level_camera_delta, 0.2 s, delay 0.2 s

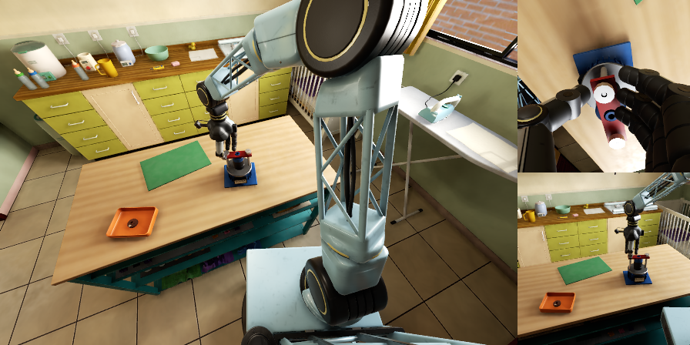R -149 589 573, 0 100 1, 15 0 99, 33, tips 0 -30 176, 30 27 178, 0 27 178, -30 27 178. Camera 783, 0 79 61, 100 0 0

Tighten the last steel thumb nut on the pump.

R501500500500414500499t500500500i500499499m500500500r500500500
